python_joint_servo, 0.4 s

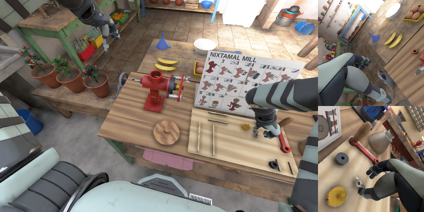R joints 125 14 9 97 57 -20 72, 463 -396 53, 0 -1 -100, -22 -98 1, 34, tips 13 16 105, 20 63 105, 5 63 105, -8 34 56. L joints 149 42 51 84 68 -19 -50, 556 306 346, 0 0 -100, -100 0 0, 81, tips 13 10 103, 18 -89 104, 3 -89 105, -11 -90 102. Torso joints 685. Base. Camera 124 17 607, 56 13 -82, 23 -97 0
right.servo_j([2.173, 0.239, 0.149, 1.694, 0.988, -0.346, 1.257])
right.gripper.move(0.034)
right.move_thumb(0.013, 0.016, 0.105)
right.move_index(0.020, 0.063, 0.105)
right.move_middle(0.005, 0.063, 0.105)
right.move_ring(-0.008, 0.034, 0.056)
left.servo_j([2.602, 0.729, 0.889, 1.464, 1.179, -0.327, -0.870])
left.gripper.move(0.081)
left.move_thumb(0.013, 0.010, 0.103)
left.move_index(0.018, -0.089, 0.104)
left.move_middle(0.003, -0.089, 0.105)
left.move_ring(-0.011, -0.090, 0.102)
torso.move(0.685)
base.move(0.000, 0.000, 0.000)

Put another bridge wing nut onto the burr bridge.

right.servo_j([2.089, 0.239, 0.153, 1.657, 0.965, -0.310, 1.290])
right.move_index(0.020, 0.063, 0.106)
right.move_middle(0.005, 0.062, 0.106)
